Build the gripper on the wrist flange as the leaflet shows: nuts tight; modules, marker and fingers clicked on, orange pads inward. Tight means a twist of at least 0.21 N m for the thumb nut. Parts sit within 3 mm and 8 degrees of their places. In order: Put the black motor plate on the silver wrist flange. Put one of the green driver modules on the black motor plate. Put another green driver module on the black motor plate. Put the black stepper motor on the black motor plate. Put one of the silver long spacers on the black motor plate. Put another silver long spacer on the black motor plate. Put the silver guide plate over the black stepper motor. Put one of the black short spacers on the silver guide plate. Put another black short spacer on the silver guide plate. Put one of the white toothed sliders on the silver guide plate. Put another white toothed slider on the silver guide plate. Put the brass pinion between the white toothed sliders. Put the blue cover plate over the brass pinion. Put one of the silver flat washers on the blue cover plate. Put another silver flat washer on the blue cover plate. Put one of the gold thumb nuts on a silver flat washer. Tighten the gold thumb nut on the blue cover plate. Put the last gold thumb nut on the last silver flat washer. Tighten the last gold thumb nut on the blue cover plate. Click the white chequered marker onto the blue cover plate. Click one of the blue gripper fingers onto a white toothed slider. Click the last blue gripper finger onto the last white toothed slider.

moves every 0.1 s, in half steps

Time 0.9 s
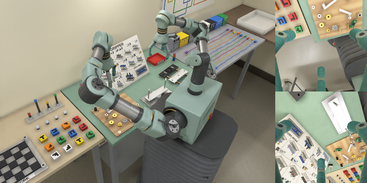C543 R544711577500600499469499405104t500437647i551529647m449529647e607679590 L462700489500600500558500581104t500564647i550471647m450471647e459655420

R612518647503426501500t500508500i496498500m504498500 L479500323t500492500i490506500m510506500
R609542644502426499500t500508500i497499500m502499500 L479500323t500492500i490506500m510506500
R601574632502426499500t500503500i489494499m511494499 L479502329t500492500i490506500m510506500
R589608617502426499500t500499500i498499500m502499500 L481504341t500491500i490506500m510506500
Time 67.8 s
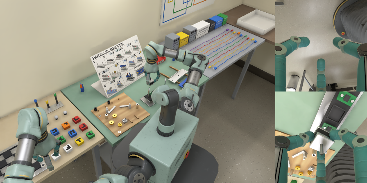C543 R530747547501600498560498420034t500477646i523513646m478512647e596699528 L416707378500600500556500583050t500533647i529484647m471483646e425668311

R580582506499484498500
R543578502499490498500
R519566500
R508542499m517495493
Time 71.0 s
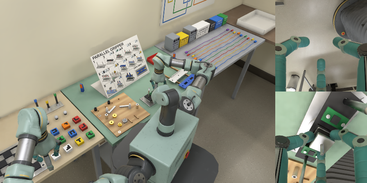C543 R540766548501600499567499425035t500477645i524514646m478513647e605708523 L416707378500600500556500583050t500533647i529484647m471483646e424668311

Rt500499500i501500500m499500500
Rt500498500i502501500m498501500
R501498497t500497500i502502500m497502500
Rt500496500i503502500m497502500
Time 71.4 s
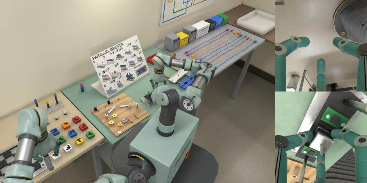C543 R540766548501600499567499425040t500474646i526515647m475514647e605707523 L416707378500600500556500583050t500533647i529484647m471483646e424668311

hold
Rt500497500i501501500m498502500
R502494499
R502478499t500498501i499500500
R502456499t500498501
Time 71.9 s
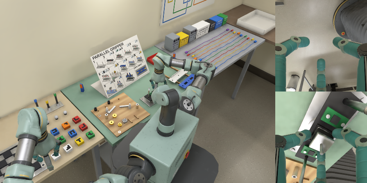C543 R540766548501600499567499425046t500471646i528516647m473516647e605707523 L416707378500600500556500583050t500533647i529484647m471483646e424668311

R501426497
R499402498t500499500
R499392498
R499394498
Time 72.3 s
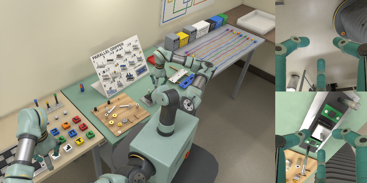C543 R540754548500600499567499425047t500469647i527516647m473516647e605706523 L416707378500600500556500583050t500533647i529484647m471483646e424668311

R501410497
R501428496
R501454497
hold
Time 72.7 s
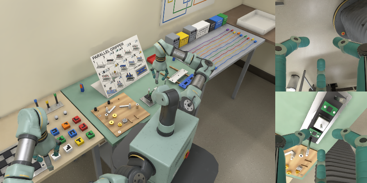C543 R540743548500600499567499425047t500469647i527516647m473516647e603703524 L416707378500600500556500583050t500533647i529484647m471483646e424668311

R501488497
hold
hold
hold
B499496500
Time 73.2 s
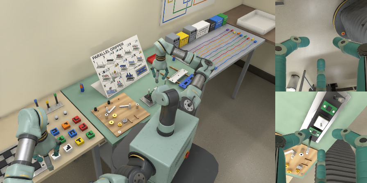C543 R540741548501600499567499425047t500469647i527516647m473516647e602703524 L416707378500600500556500583050t500533647i529484647m471483646e424668311

B496484500
B493468501
B490457501
B490454500
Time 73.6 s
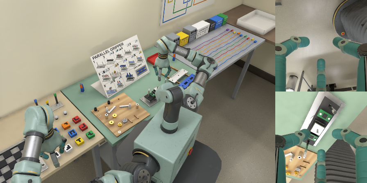C543 R546741554501600499567499426047t500469647i527516647m473516647e610703532 L423707384500600500556499583050t500533647i529484647m471483646e432668319

B491461500
B495477500
hold
hold
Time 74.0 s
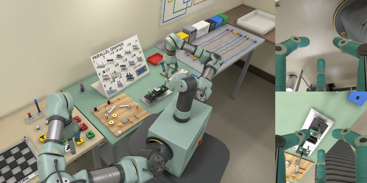C543 R557742564500600498566499425047t500469647i527516647m473516647e618703540 L434706394499600499556501583050t500533647i529484647m471483646e441669326

hold
hold
hold
hold
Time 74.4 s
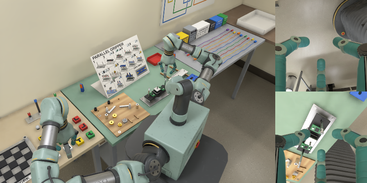C543 R555741562501600499567499425047t500469647i527516647m473516647e618703539 L431707392500600500556500583050t500533647i529484647m471483646e440668325

hold
hold
R496494495502500499500
hold
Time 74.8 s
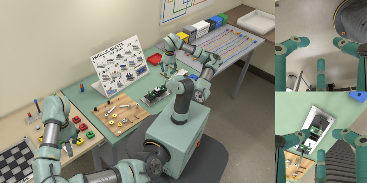C543 R555741562501600499567499425047t500469647i527516647m473516647e618703539 L432707393500600500556500583050t500533647i529484647m471483646e440668326

hold
hold
R488498485t500505500i496497500m505497499
R471498470
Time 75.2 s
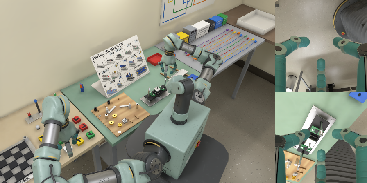C543 R555741562501600499567499425046t500470647i527515647m473516647e618703539 L432707393500600500556500583050t500533647i529484647m471483646e440668326

R444496448t500505500i496497500m505497500
R423496429t500505500i495498500m504497500
R403496409t500503499i495498499m504497499
R387498393t500511496i486492494m514492494
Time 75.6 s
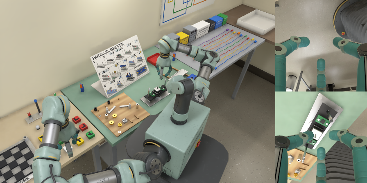C543 R545741554501600500567499425032t500476646i521512647m479512647e612699542 L432707393500600500556500583050t500533647i529484647m471483646e440668326

R375500383t500503499i496497498m505497498
R368502376t500508498i490494496m510494496e376448539
R368512376t500495502i506504503m494504503
R371526378499500503500
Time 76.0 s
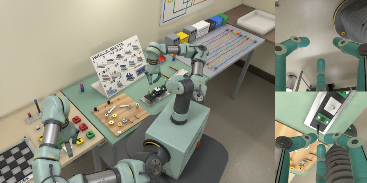C543 R526742537501600500567499425015t500483644i512507643m488507643e595692547 L432707393500600500556500583050t500533647i529484647m471483646e440668326

R385548387t500494502
R401566403
R426580426
R449584450
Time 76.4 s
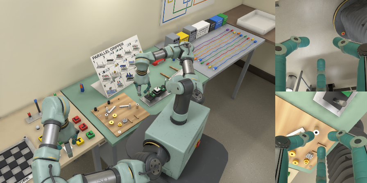C543 R510750521501600500567500425029t500477646i519512646m481512646e574691550 L432707392500600500556500583050t500533647i529484647m471483646e440668326

R471576470
R486562484
R495540493
R499522496501500502500
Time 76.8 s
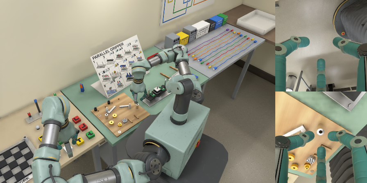C543 R507760518501600500567499425030t500477646i520512646m481512646e568697551 L432707392500600500556500583050t500533647i529484647m471483646e440668326

hold
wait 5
R503498501
hold
hold
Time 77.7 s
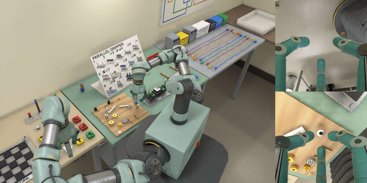C543 R506762517500600500567500425030t500477646i520512646m481512646e568697551 L432707392500600500556500583050t500533647i529484647m471483646e440668326

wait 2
R502512499
R502526499
R502540499
R502546499
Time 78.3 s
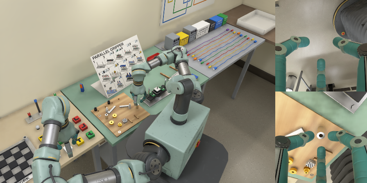C543 R506765518500600500567500425030t500477646i520512646m481512646e568699551 L432707392500600500556500583050t500533647i529484647m471483646e440668326

R501542497
R501534497
R503522497
hold
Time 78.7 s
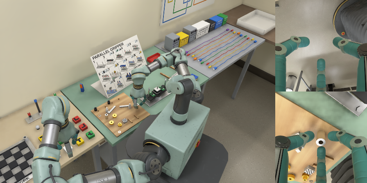C543 R506771517500600500567500425030t500477646i520512646m481512646e567702551 L432707392500600500556500583050t500533647i529484647m471483646e440668326

R502504499
hold
hold
hold
Rt500504500i497498500m503498500
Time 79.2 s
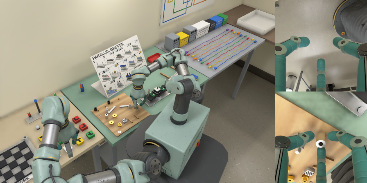C543 R506772517500600500567500425030t500477646i520512646m481512646e567703551 L432707392500600500556500583050t500533647i529484647m471483646e440668326

hold
Rt500504500i496498500m503497500
Rt500504500i496498500m504498500
Rt500504500i496498500m504498500
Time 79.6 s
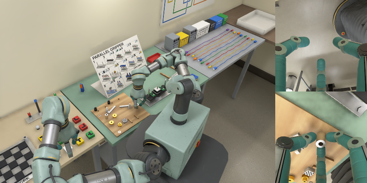C543 R506772517500600500567500425020t500482646i515509646m484509646e567703551 L432707392500600500556500583050t500533647i529484647m471483646e440668326

Rt500504500i496497500m504498500
Rt500504500i496497500m504498500
Rt500504500i496497500m504497500
Rt500502499i497498498m503498498
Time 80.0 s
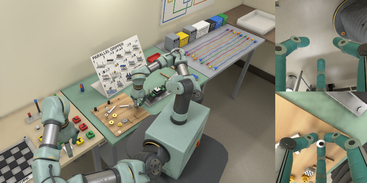C543 R506772517500600500567500425014t500485647i513508647m487508647e567703551 L432707392500600500556500583050t500533647i529484647m471483646e440668326

Rt500505497i493496496m507496496
Rt500508495i490494493m511494493
hold
Ri490494494
hold
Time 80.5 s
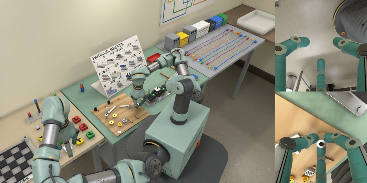C543 R506772517500600500567500425012t500486646i512507646m488507646e567703551 L432707392500600500556500583050t500533647i529484647m471483646e440668326

Rt500507497m509495495
hold
hold
R502478499
R502456499
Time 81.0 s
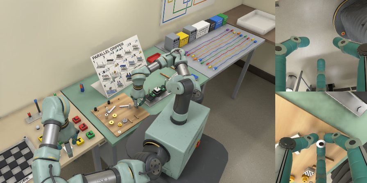C543 R506772517500600500567500425012t500486646i512507646m488507646e567703551 L432707392500600500556500583050t500533647i529484647m471483646e440668326

R503422501e506454498
R508396504500502500500
R518370515
R533358527500504500500
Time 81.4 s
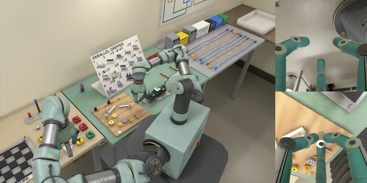C543 R507759518500600500566500425012t500486646i512507646m488507646e569695551 L432707392500600500556500583050t500533647i529484647m471483646e440668326

R554374547
R575406563500504500500
R584444571
R581472569
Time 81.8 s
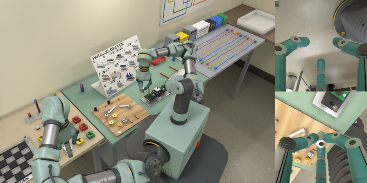C543 R514744525500600500565500424012t500486646i512507646m488507646e582689549 L432707392500600500556500583050t500533647i529484647m471483646e440668325

R569488559499502498500
R554494545
R535498528
hold
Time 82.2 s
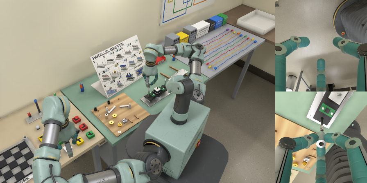C543 R525741535500600500564500423012t500486646i512507646m488507646e593691548 L432707392500600500556500583050t500533647i529484647m471483646e440668326

hold
hold
hold
hold
R499500498502500499500m510496496
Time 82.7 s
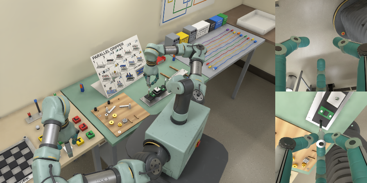C543 R526742535500600500564500423012t500486646i512507646m488507646e594692548 L432707392500600500556500583050t500533647i529484647m471483646e440668326

R497504497
R497508497
R499512496501500497500
R501512497
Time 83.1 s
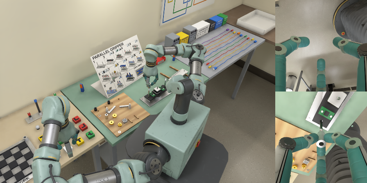C543 R525743535501600501564500423012t500486646i512507646m488507646e593692548 L432707392500600500556500583050t500533647i529484647m471483646e440668326

R501514497
R502514499
R502514499
R502514499
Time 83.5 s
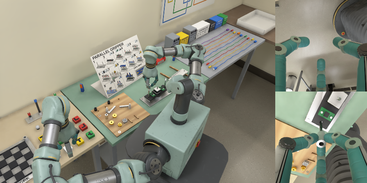C543 R525746535502600501564499423012t500486646i512507646m488507646e593693548 L432707392500600500556500583050t500533647i529484647m471483646e440668326

R502514499
R501514497
R501514497
R501514497501500502500
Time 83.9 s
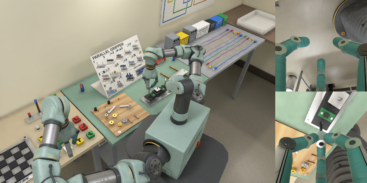C543 R525748535502600501564499423012t500486646i512507646m488507646e593694548 L432707392500600500556500583050t500533647i529484647m471483646e440668326

R502512499
hold
hold
R502498499
hold
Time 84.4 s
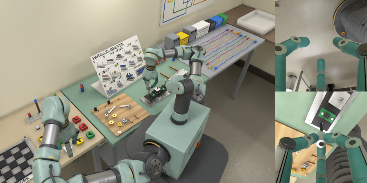C543 R525749535501600501564500423012t500486646i513507646m489507646e593694548 L432707392500600500556500583050t500533647i529484647m471483646e440668326

hold
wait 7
R502496499
hold
R502494499
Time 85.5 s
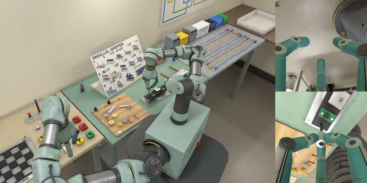C543 R525749535501600501564500423012t500486646i513507646m488507646e593694548 L432707392500600500556500583050t500533647i529484647m471483646e440668326

R504494499
R503496497
R503500497
R503502497
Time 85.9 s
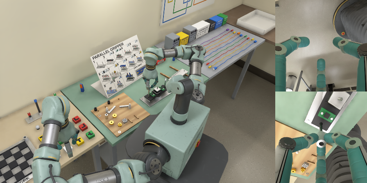C543 R525748535501600501564500423012t500486646i513507646m488507646e594694548 L432707392500600500556500583050t500533647i529484647m471483646e440668326

R504504499
R504504499
hold
R502502499
R501500497
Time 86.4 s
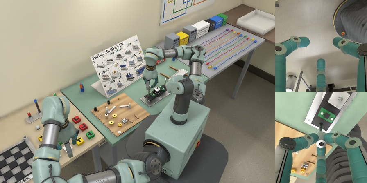C543 R525749535501600501564500423012t500486646i513507646m488507646e594694548 L432707392500600500556500583050t500533647i529484647m471483646e440668326

R499498498
hold
R500496500i490495495m510496494
R498496501
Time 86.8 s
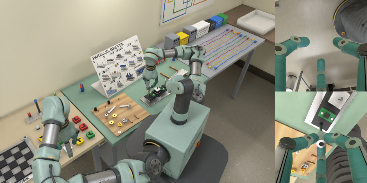C543 R525749535501600501564500423012t500486646i513507646m488507646e593694548 L432707392500600500556500583050t500533647i529484647m471483646e440668326

hold
R498494501
R501494502
hold
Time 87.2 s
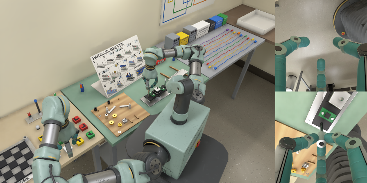C543 R525748535501600501564500423012t500486646i513507646m488507646e593694548 L432707392500600500556500583050t500533647i529484647m471483646e440668326

R503498501
hold
R502502499
R500504500
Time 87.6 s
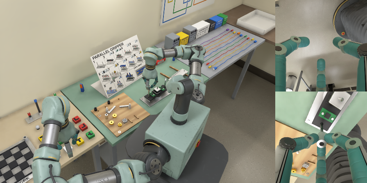C543 R525748535501600501564500423012t500486646i512508646m488507646e593694548 L432707392500600500556500583050t500533647i529484647m471483646e440668326

hold
R502504499
R502504499
hold
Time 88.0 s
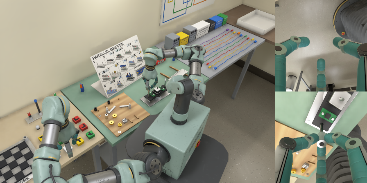C543 R525749535501600501564500423012t500486646i512508646m488508646e593694548 L432707392500600500556500583050t500533647i529484647m471483646e440668326

R502504499
hold
R502502499
R501502497
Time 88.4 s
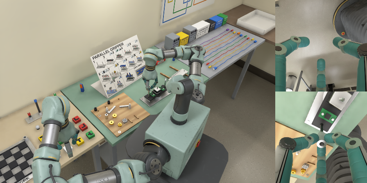C543 R525750535501600501564500423012t500486646i512508646m488508646e593695548 L432707392500600500556500583050t500533647i529484647m471483646e440668326

R501502497
R501504497
hold
R502502499
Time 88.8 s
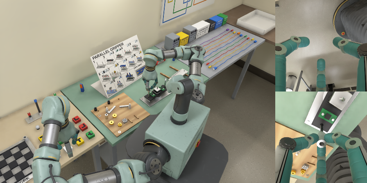C543 R525751535501600501564500423012t500486646i513508646m488508646e593695548 L432707392500600500556500583050t500533647i529484647m471483646e440668326

R502502499
R502502499
R502504499
Rt501506497m509496496
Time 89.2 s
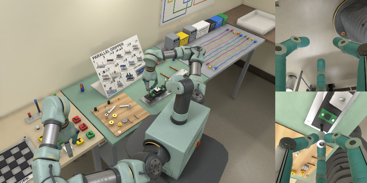C543 R525751535501600501564500423012t500486646i513508646m488508646e593695548 L432707392500600500556500583050t500533647i529484647m471483646e440668326

R502504499
hold
R502502499t501506497i489493494
R501502497
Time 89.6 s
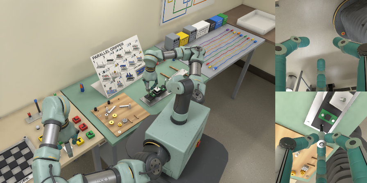C543 R525752535501600501564500423012t500486646i512508646m488508646e593696548 L432707392500600500556500583050t500533647i529484647m471483646e440668326

R501502497
R501504497
hold
R502504499
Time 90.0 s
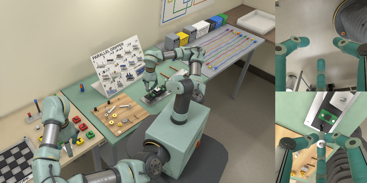C543 R525753535501600501564500423012t500486646i513508646m488508646e593696548 L432707392500600500556500583050t500533647i529484647m471483646e440668326

hold
R502504499
hold
R500504500
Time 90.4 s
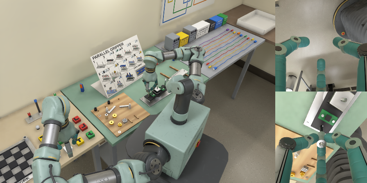C543 R525754535501600501564500423012t500486646i513508646m488508646e593696548 L432707392500600500556500583050t500533647i529484647m471483646e440668326

hold
R502502499
R502502499
R502504499
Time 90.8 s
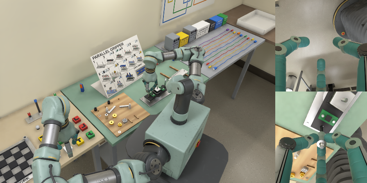C543 R525754535501600501564500423012t500486646i513508646m488508646e593696548 L432707392500600500556500583050t500533647i529484647m471483646e440668326

hold
R501504497
hold
R501502497
